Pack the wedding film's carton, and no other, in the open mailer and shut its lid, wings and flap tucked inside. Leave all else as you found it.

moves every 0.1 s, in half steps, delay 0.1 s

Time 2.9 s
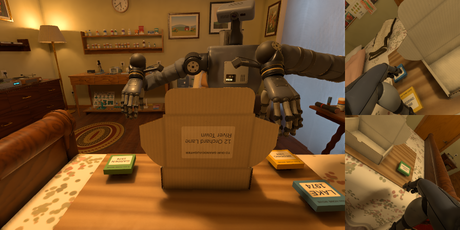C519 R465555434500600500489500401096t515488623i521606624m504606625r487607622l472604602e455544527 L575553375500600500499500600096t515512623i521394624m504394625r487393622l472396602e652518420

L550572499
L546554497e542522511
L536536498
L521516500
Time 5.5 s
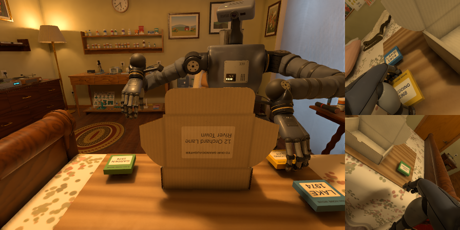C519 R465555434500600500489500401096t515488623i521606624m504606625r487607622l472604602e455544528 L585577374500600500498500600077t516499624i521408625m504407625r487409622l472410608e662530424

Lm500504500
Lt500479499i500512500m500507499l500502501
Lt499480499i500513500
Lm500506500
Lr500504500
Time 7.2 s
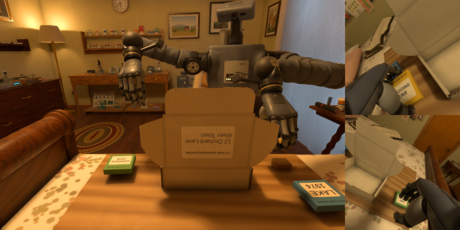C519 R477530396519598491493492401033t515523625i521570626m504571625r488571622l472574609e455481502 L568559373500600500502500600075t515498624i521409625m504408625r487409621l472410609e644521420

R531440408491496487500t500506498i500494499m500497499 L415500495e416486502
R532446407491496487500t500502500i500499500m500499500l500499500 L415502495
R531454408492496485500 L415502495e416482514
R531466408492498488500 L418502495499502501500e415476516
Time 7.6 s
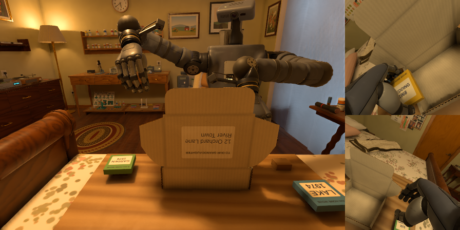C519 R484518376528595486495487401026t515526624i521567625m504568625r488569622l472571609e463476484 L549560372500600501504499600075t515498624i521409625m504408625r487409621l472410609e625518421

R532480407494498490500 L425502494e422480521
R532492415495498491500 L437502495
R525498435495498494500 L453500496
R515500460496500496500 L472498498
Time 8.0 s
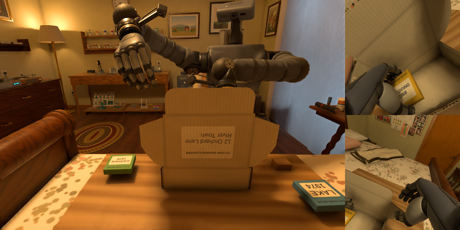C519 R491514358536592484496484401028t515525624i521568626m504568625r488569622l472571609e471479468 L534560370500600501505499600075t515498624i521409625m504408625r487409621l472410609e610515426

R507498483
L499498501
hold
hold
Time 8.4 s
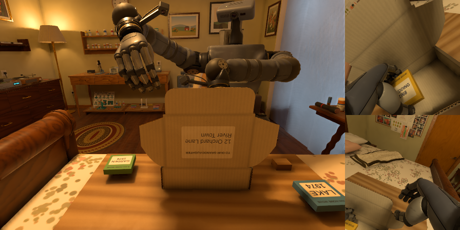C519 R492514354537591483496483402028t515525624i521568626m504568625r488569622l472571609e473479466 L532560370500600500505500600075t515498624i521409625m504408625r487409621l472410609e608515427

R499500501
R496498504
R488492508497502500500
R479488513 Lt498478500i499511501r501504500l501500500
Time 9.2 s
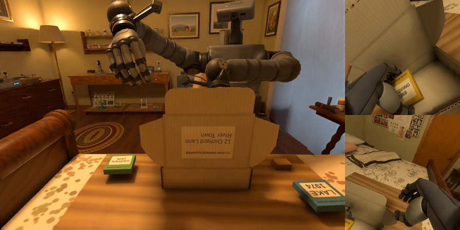C519 R484510359536591479493481402028t515525624i521568626m504568625r488569622l472571609e469477473 L532560370500600500505500600075t514498625i521409626m504408625r488408621l473409609e608515427

R439472543496508498500e476492551 Lt500479500l499500500
R433472551496508498500e474492552
R430474557495506497500e473496559
R433478563495506494500e471502563
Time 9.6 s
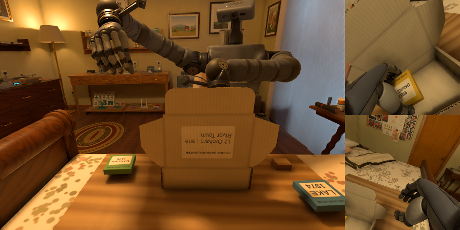C519 R470504368536590474487477404028t515525624i521568626m504568625r488569622l472571609e463476485 L532560370500600500505500600075t514498625i520409626m504408625r488408621l472409609e608515427

R434484567495506491500e471508566
R436490570495506488500e471516569
R442498573494504487500e470524572
R450506574491502484500e472534573
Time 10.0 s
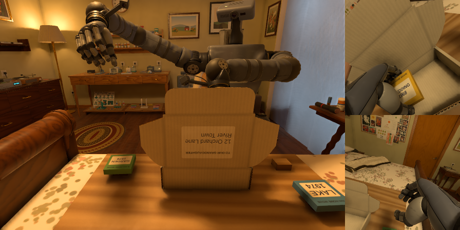C519 R456501383541586468481474405028t515525624i521568626m504568625r488569622l472571609e456479500 L532560370500600500505500600075t514498625i520409626m504408625r488408621l472409609e608515427

R461514570491500481500e475542571
R474524564491498478500e477552564 Lt501479500i500511500l500501500
R490530557490494477500e477562555
R506536548489490475500e480572547
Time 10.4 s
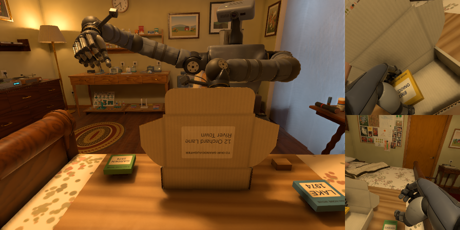C519 R449504397553576462477470408028t515525624i521568626m504568625r488569622l472571609e451490514 L532560370500600500505500600075t515498625i521409626m504408625r488409621l472410609e608515427

R516542536489490470500e484584536
R520548520488494462500e486602520
R511550503489500461500
R496548490495504464500e498590491
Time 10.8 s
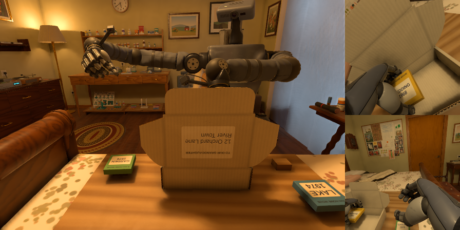C519 R453513403571557459474467409028t515525624i521568626m504568625r488569622l472571609e448512519 L532560370500600500505500600075t515498625i521409626m504408625r488409621l472410609e608515427

R483542483500504470500e502562482
R478530482504504478500e503546473
R481530479505502482500e504534472
R489528475505500485500e505528466
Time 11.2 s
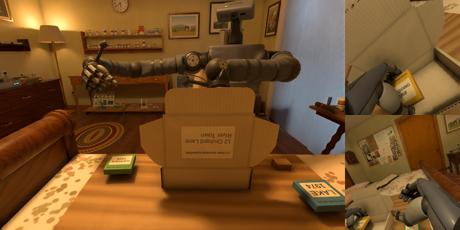C519 R450521399580542457465474410028t515525624i521568626m504568625r488569622l472571609e449523514 L532560370500600500505500600075t515498625i521409626m504408625r488409621l472410609e608515427

R496522469506500486500e505524461
R503520465508498488500e505516458
R511514464508496491500e505510455
R516508461506494492500e507506451
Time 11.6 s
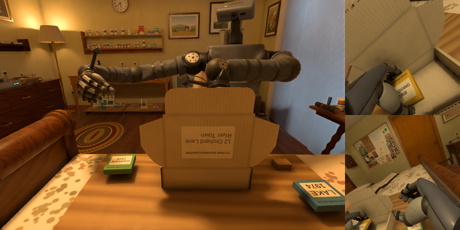C519 R450526393584535460464482408028t515525624i521568626m504568625r488569622l472571609e450527504 L532560370500600500505500600075t515498625i521409626m504408625r488409621l472410609e608515427

R521504460506494495500e508502452
R524498457507494496500e510496451
R528492459507494499500e508488452
R533484459506492500500e510482454
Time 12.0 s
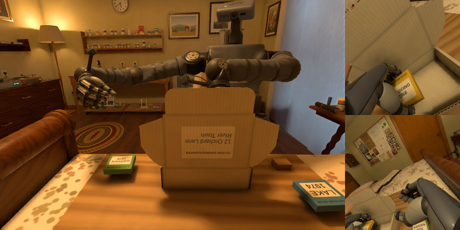C519 R455526384588534466468488406028t515525624i521568626m504568625r488569622l472571609e452526494 L532560370500600500505500600075t515498625i521409626m504408625r488409621l472410609e608515427

R542478460503490503500e513484454
R552474462500488506500e513482454
R556470464498486507500e514476455
R557466468497486508500e514474458
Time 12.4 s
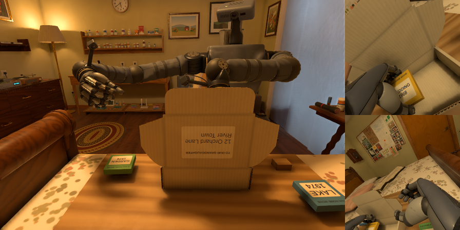C519 R464521376589537474476489403028t515525624i521568626m504568625r488569622l472571609e455522483 L532560370500600500505500600075t515498625i521409626m504408625r488409621l472410609e608515427

R557466471497486511500e515474463
R552466475497488511500e515476468
R546468480498490510500e512472471
R542470484498490510500e513474478
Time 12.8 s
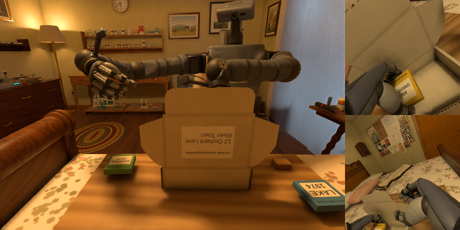C519 R476514370589543482487486402028t515525624i521568626m504568625r488569622l472571609e458516476 L532560370500600500505500600075t515498625i521409626m504408625r488409621l472410609e608515427

R535474488497492508500e510478481
R529478490498494507500
R522482491497496505500
R516486494498496504500
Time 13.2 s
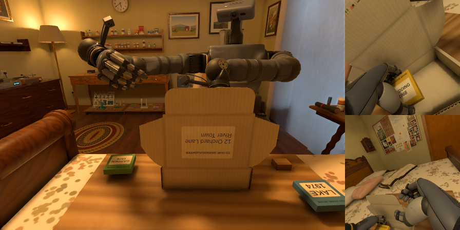C519 R483510367587548486494484402028t515525624i521568626m504568625r488569622l472571609e460512472 L532560370500600500505500600075t515498625i521409626m504408625r488409621l472410609e608515427

R510490496
hold
R501500501499500501500
hold
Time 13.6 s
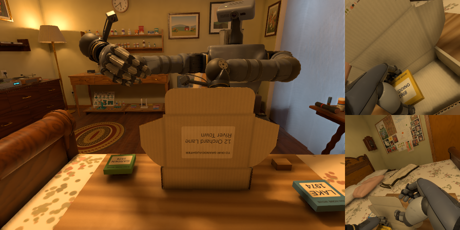C519 R485508367586549487495483402028t515525624i521568626m504568625r488569622l472571609e460512471 L532560370500600500505500600075t515498625i521409626m504408625r488409621l472410609e608515427

hold
hold
R511506482 L500520497t499479500m501505500r499504501l500499500
R519516461 L500542497
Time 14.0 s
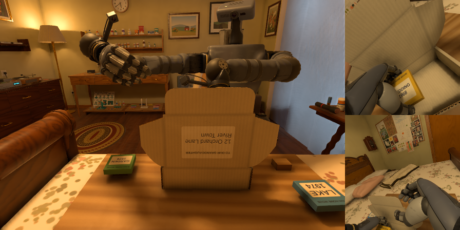C519 R485508366586549487495482402028t515525624i521568626m504568625r488569622l472571609e461512470 L532561370500600500505500600075t515498625i521409626m504408625r487409621l472409608e608516427

R529526445 L500558497l501502501
R536530441 L500562497r500503500
R547532453e532502461 L500562500e498520504
R553530472500500500500 L501556501e496526504
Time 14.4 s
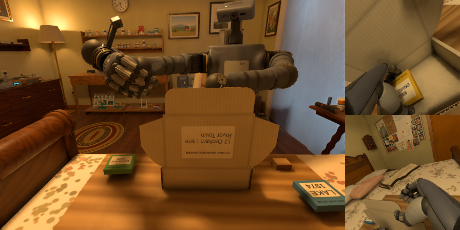C519 R493515354586549488496483402028t515525624i521568626m504568625r488569622l472571609e469513460 L532575370500600500505500600075t515498625i521409626m504408625r487408622l473410609e607522428

R547526487 L501540501l499500500
R540522494 L500528503
R531516496 L500518500
R526514499 L500514500
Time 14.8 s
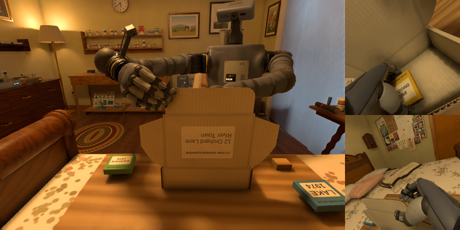C519 R502520352586549488496483402028t515525624i521568626m504568625r488569622l472571609e469515459 L532581370500600500505500600075t515499625i521409625m504409625r487409622l472411609e607526429

R514508498
L500512500
hold
hold
hold
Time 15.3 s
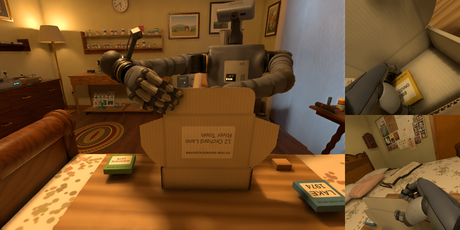C519 R503521352586549487496482402028t515525624i521568626m504568625r488569622l472571609e469516460 L532581369500600499504501600075t515499625i521409625m504409625r487409622l472411609e606526429

hold
R500502497
hold
R499502496
hold
R500502497
L500512503
Rt500505500i500494500m500495500r500495500l500495500 Lt501471498i500514500m500506500r501504500l500499500
Lt501469498i500515500
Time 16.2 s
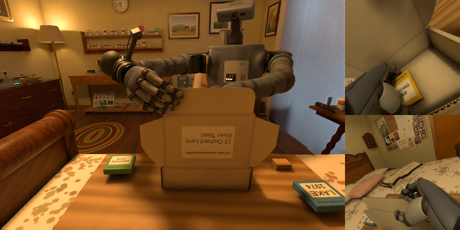C519 R503521352586549487496482402026t515526624i521567626m504567625r488568622l472570609e469516459 L532581370500600499504501600075t515499625i521409625m504409625r487409622l472411609e606526429

Rt500505500i500494500m500495500r500495500l500495500 Li500516500m500507500
Rt500505500i500494500m500495500r500495500l500494500 Lm500508500l500501500
Rt500504500i500494500m500495500r500495500l500494500
Rt500505500i500493500m500494500r500494500l500494500
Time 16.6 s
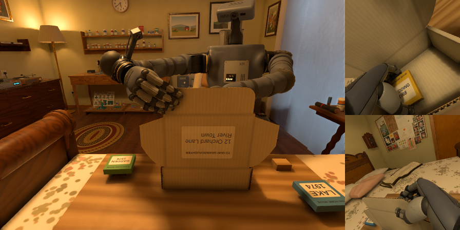C519 R503521352586549487496482402012t515532625i521559626m504560626r488561622l472562609e469516459 L532581370500600499505501600074t515498625i521409625m504408625r487409622l472410609e606526429

Rt500505500i500493500m500494500r500494500l500494500 Ll500502501
Rt500505500i500493500m500494500r500494500l500494500
Rt500505500m500494500r500494500l501494500
Rt500501500m500499500r500493500l501494500 Ll501500500
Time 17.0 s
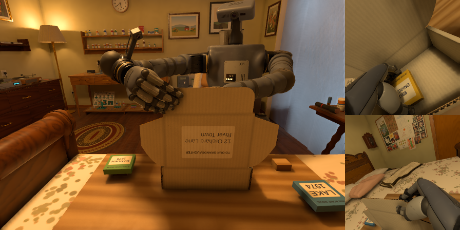C519 R503521352586549487496482402001t515536625i521552626m504553626r487554622l472555610e469516459 L532581370500600499505501600074t515498625i521409625m504408625r487409622l472411609e606526429

Rt501512496i499492497m500498498r500493500l500494500
Rt502522490i499488495m500496497
Rt503530486i498484493m500494496
Ri498485493r501495498 Ll499500500
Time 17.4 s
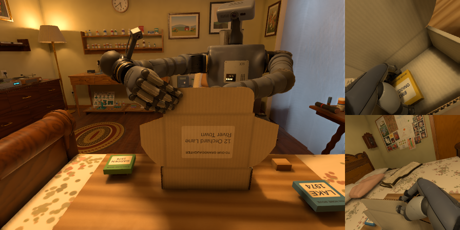C519 R503521352586549487496483402000t516537624i523550625m504550623r487548622l472549610e469516459 L532581370500600499505501600074t515498625i521409625m504408625r488409622l473410609e606526429

R500502500496500501500t503530486m501496498
R501500504487500501500t502530486m501497499 L501510501
R501500507479498500500r501497498
R501502510473498500500
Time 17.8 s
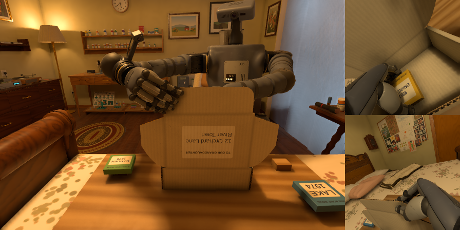C519 R503521353586549484496475403000t517536625i526548625m505548623r488546622l472549610e468519461 L532581370500600499504501600074t515498625i521409625m504408625r488409622l472411609e607526429

R499504511467500500500
R501504513466500501500e492552524
R501506513467500500500i493485493m500499500r500499499e499558517
R501506510467500500500e505558514
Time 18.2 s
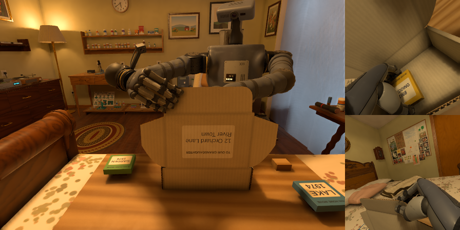C519 R503521355585544473496453412000t518536625i525549625m505548623r488545621l472549610e466529466 L532581370500600499504501600074t515498625i521409625m504408625r488409622l472411609e607526429

R501508510469500501500e508554512
R501510510469500501500e512554508
R500512508469500501500e520558504
R501516507469500501500e527560500
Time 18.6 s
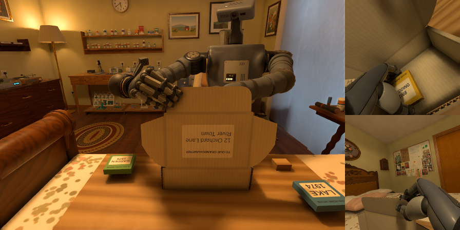C519 R504522358585538463497434425000t518539624i520553626m505549624r488545620l472549610e468540468 L532581370500600499504501600074t515498625i521409625m504408625r488409622l472411609e607526429

R500520506469500501500t499528487i499479491m500497498e530556497
R501522504467500502500e533552495
R500524503469500501500e540552491
R499526501469500501500t498526488
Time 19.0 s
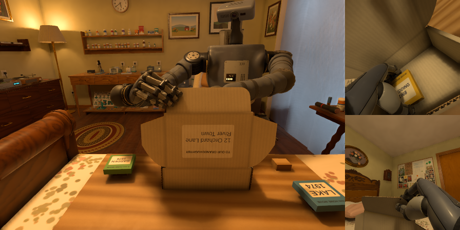C519 R504523360585529456498418443000t518540624i519554626m504549623r488545620l472549610e474550467 L532581370500600499504501600074t516498625i521409625m504408625r488409622l472411609e607526429

R500528503469500501500
R500528503469500501500e545536484
R500532500469500501500t497525488r500499499e549532480
R502540496470500500500
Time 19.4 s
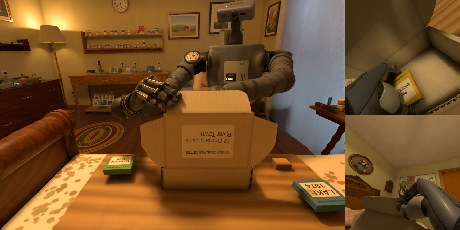C519 R504525361584518450499407464000t518541624i519554626m504550624r488546621l472549610e483557464 L532581370500600500504500600074t516498625i521409625m504408625r488409622l472411609e606526429

R500546494470500500500
R499550493472500501500t497524489m500493497r501495498
R499548490474500501500 L499510499
R499542490483498502500t497524489i500481492r503490495
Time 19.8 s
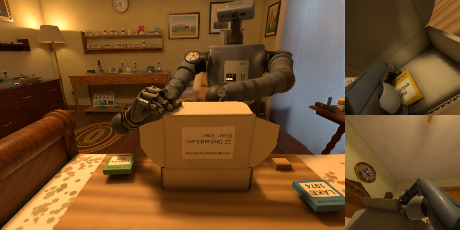C519 R504531361584506446499401487000t515539624i519551626m503553625r486553623l472549610e490558459 L532581370500600500504500600074t516498625i521409625m504408625r488409622l472411609e606526429

R500532494i500483493r503487494e517494483
R500518497510498499500
R501508499523498498500
R500500500530498500500t500526488i500485494r504486493
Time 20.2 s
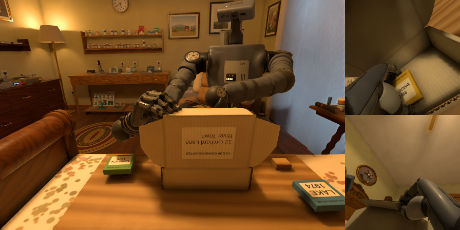C519 R504531361584507446499401487000t514538624i519550625m503552625r485553623l472549610e491558458 L532581370500600500504500600074t516498625i521409625m504408625r488409622l472411609e606526429

R500494500531498499500
R501492501531498496500 Lt499469497i500517500
R501494501529498496500 L500508500
R500496500523498498500 L500506500
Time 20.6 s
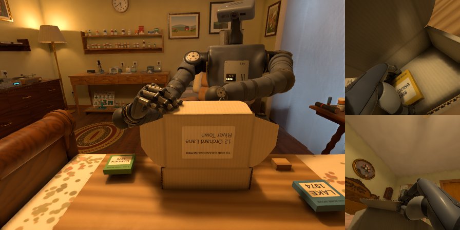C519 R504528362584516448498405468000t516538624i522550626m503551624r487550622l472549610e487561464 L532581370500600499504501600074t516498625i521409625m504409625r488409622l472411609e606526429

R501500499 L500504500
R501504499507500499500
Rt497527487i497486494m501494497
hold
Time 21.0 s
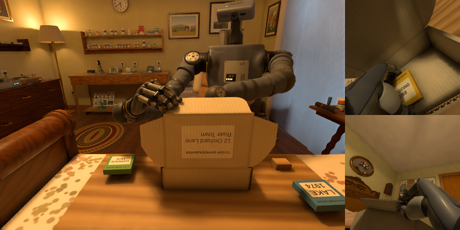C519 R504527362584518449498407463000t516538624i522550626m504550624r487550622l472549610e485561465 L532581370500600499504501600074t516498624i521409625m504408625r488409622l472411609e607526429

R502506496
R500504497507498499500t498514495i499493498m500497499r502495497 Lt499485500i500508500m500504500r500502500l500499500
R497502497514498498500t500500501i501500500m499500500r500500501 Lt499500500i500500501m500501500r500500501l500499500
R496498498518500500500t500499500i500502501m500502500r500502500l500502500 Lt500501500i500498500m500498500r500498500l500499500
R494496500521500500500t500498500i500503501m500503500r499503500l500503500 Lt500502500i500497500m500497500r500497500l500498499
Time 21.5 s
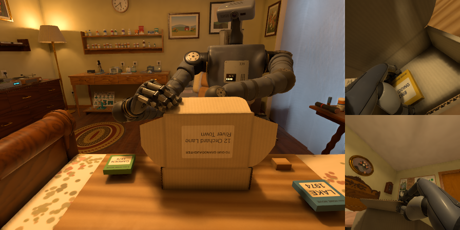C519 R503527362585521451498409458000t516536625i522550625m503551625r487551623l472549610e483560467 L532581370500600499505501600077t515500624i521408626m504408625r487408622l472410609e607526429

R493496501521500500500t499498499i500505501m500504500r500503499l499505500 L500492500t500503500i500496499m500495500r500496500l500496499
R493494501520500498500t499493499i501511500m500508500r499510499l500511500 L500468500t500505500i500495500m500493500r500495500l500492497
R496492501520500498500t499486499i500517498m500515500r501514500l500520500e472480511 L500452500t500504500m500495500r500496500
R494490503518500500500t500481500i499526498m501516501r500522500l500520500e472478511 L500450500t500501500m500498500
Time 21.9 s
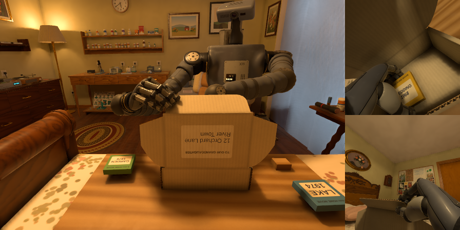C519 R502526362585527454497417445011t515531624i523557627m503558625r486558621l472558610e478557469 L532577370500600500504500600087t515504624i521402625m504402625r487403622l473405607e607523428

R494492503514500501500t500487500i499519499m500517501r501516500l501517500e480484507 L500464500l500498499
R499498501i499509500r501511500l501511499e490492504
Rm500506500r501504500
Ll499498499
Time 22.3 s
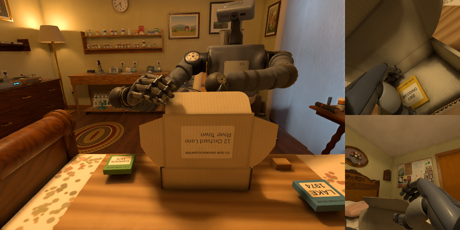C519 R501525363585531457497421438046t515516624i521578625m504577626r487577622l472579609e475554470 L531571370500600500505500600088t515504624i521402626m504401625r487402622l473403606e607521428

L501500501
hold
hold
hold
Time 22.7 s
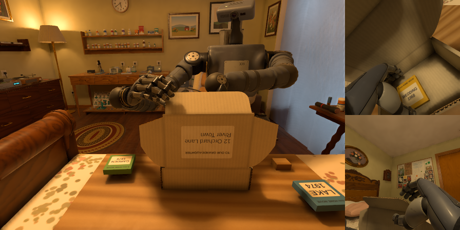C519 R501525363585531457497421438047t515516624i521578625m504577625r488578622l472580609e475554470 L532571370500600500505500600088t515504624i521402626m504401625r487402622l472403606e607521428

hold
R503498503
hold
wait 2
R476496500510500499500 L503486503493500504500t500491500i500508500m500509500r500507500l500508503
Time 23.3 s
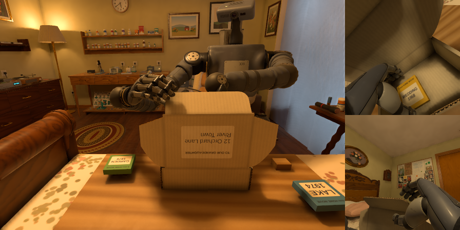C519 R501525363585531457497421438047t515516624i521578625m504577625r488578622l472580609e475555471 L532571370500600500505500600088t515504624i521402626m504401625r487402622l472403606e607521428

R449494500520500498500 L507470505483500508500t500487500i500511500m500512500r500511500l500512503
R432490502526500499500 L510458505477500510500t499488500i500511500m500512500r500511500l500512502
R432492499528500502500 L514452506478502514500t499489500i500510500m500512500r500511500l500508500
R447496494529502506500 L534448508485504522500t500491500i500511500m500510500r500510500e581482473
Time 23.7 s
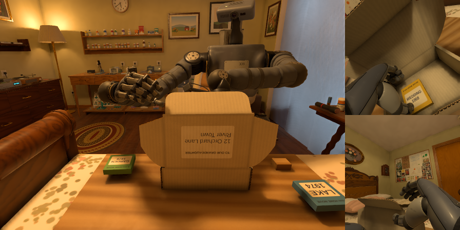C519 R488524363585538463497433426047t515516624i521578625m504577625r488578622l472580609e470546470 L533563370492599485504515599061t515491624i521415626m504415625r487414622l473418610e617519424

R467500490531504507500 L556448509494504529500i500502500m500501500r500505500l499499499
R484504488529504509500 L572450508501504534500t500499500i500502500m500502500r500502499l499500500
R491506487526504511500 L577452509507506534500t500497500i500504500m500502500r500502500
R491508484528506513500 L579454507508506533500t501486498i500511499m500506499r500502500
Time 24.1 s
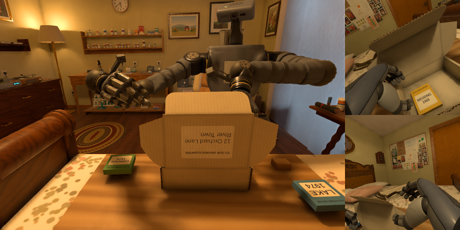C519 R483525361581550470499451413047t515516624i521578625m504577625r488578622l472580609e467537467 L546552372469594484504518598050t515485624i521420626m504420625r487420622l472419609e641519419

R491508484528506513500 L576454504508506533500t500497500i500502500m500501500l500501500e617514511
R494508484528504513500 L574454493509506535500t500502500m500501500e603508516
R494508484529504512500 L569448478512506535500t499507501i500496500m500499501
R492508483529506512500 L562446458515504532500
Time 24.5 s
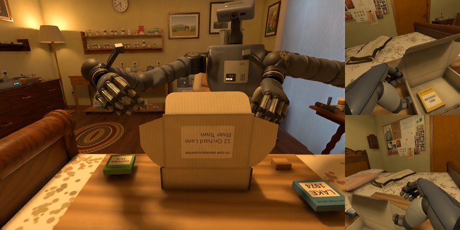C519 R481527358576562480499470405047t515516624i521578625m504577625r488578622l472580609e469528462 L561541371446584492504512599044t515482624i521423626m504423625r487422622l472420609e664521423

R492508483526506511500 L552444438517504528500
R492510483526504511500 L528456424513502521500
R494508484526504511500 L507470421508500512500
R494506487522504510500 L492486434504500504500
